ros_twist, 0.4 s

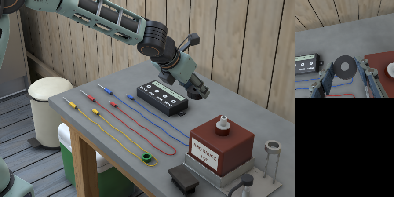R 567 -290 206, 64 -9 -77, -14 -99 0, 50. Base. Camera -431 -840 879, 69 50 -53, 58 -81 0

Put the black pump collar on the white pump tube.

twist: {linear: {x: -0.160, y: -0.168, z: 0.003}, angular: {x: -0.01, y: 0.00, z: -0.18}}
gripper: {position: 0.041}
cmd_vel: {linear: {x: 0.000, y: 0.000}, angular: {z: 0.000}}
